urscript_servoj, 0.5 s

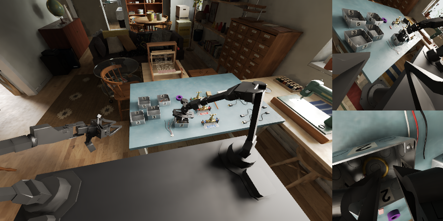R joints 36 19 118 3 24 44, 404 -218 32, 26 21 -94, 15 96 25, 23. L joints 43 -19 142 96 17 93, 293 169 216, 39 -77 -50, -76 -58 29, 66. Camera -128 -16 727, 67 -13 -73, -19 -98 0
servoj([0.6224, 0.3344, 2.0593, 0.0536, 0.4120, 0.7632]) # right
rq_move(165) # right
servoj([0.7582, -0.3282, 2.4819, 1.6718, 0.2928, 1.6257]) # left
rq_move(0) # left

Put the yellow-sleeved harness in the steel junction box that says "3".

servoj([0.6223, 0.3804, 2.0470, 0.0549, 0.3621, 0.7630]) # right
rq_move(188) # right
